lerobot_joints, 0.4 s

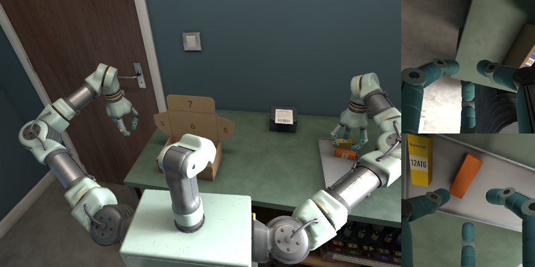R joints 120 55 -115 63 -116 121 -19, 525 -503 909, -1 1 -100, -95 30 1, 51, tips 0 -34 147, 29 17 146, -29 17 147. L joints 127 56 -101 95 -115 130 -54, 464 344 995, 7 -4 -100, 67 -74 8, 26, tips 0 21 146, 18 -11 147, -18 -10 147. Torso joints 174. Base. Camera -300 -118 1580, 78 17 -61, 15 -99 -9
{"right_j1.pos": 120.1, "right_j2.pos": 55.3, "right_j3.pos": -115.2, "right_j4.pos": 63.2, "right_j5.pos": -116.0, "right_j6.pos": 120.8, "right_j7.pos": -18.8, "right_grip.pos": 36, "right_thumb_x.pos": 0.0, "right_thumb_y.pos": -33.7, "right_thumb_z.pos": 146.6, "right_index_x.pos": 28.8, "right_index_y.pos": 16.7, "right_index_z.pos": 146.5, "right_middle_x.pos": -29.4, "right_middle_y.pos": 17.2, "right_middle_z.pos": 146.5, "left_j1.pos": 127.4, "left_j2.pos": 55.8, "left_j3.pos": -101.0, "left_j4.pos": 94.6, "left_j5.pos": -115.1, "left_j6.pos": 129.7, "left_j7.pos": -54.4, "left_grip.pos": 18, "left_thumb_x.pos": 0.0, "left_thumb_y.pos": 21.0, "left_thumb_z.pos": 146.4, "left_index_x.pos": 18.1, "left_index_y.pos": -10.8, "left_index_z.pos": 146.7, "left_middle_x.pos": -17.8, "left_middle_y.pos": -10.4, "left_middle_z.pos": 146.6, "t1.pos": 173.9, "forward.pos": 0.0, "left.pos": 0.0, "turn_left.pos": 0.0}

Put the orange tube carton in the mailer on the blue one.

{"right_j1.pos": 119.0, "right_j2.pos": 54.8, "right_j3.pos": -115.7, "right_j4.pos": 59.1, "right_j5.pos": -115.8, "right_j6.pos": 119.6, "right_j7.pos": -23.4, "right_grip.pos": 36, "right_thumb_x.pos": 0.0, "right_thumb_y.pos": -34.1, "right_thumb_z.pos": 146.6, "right_index_x.pos": 28.9, "right_index_y.pos": 16.8, "right_index_z.pos": 146.4, "right_middle_x.pos": -28.7, "right_middle_y.pos": 17.0, "right_middle_z.pos": 146.4, "left_j1.pos": 127.4, "left_j2.pos": 55.8, "left_j3.pos": -101.0, "left_j4.pos": 94.6, "left_j5.pos": -115.1, "left_j6.pos": 129.7, "left_j7.pos": -54.4, "left_grip.pos": 18, "left_thumb_x.pos": 0.0, "left_thumb_y.pos": 20.5, "left_thumb_z.pos": 146.4, "left_index_x.pos": 17.7, "left_index_y.pos": -10.4, "left_index_z.pos": 146.7, "left_middle_x.pos": -17.7, "left_middle_y.pos": -10.2, "left_middle_z.pos": 146.5, "t1.pos": 173.9, "forward.pos": 0.1, "left.pos": -0.1, "turn_left.pos": 0.0}
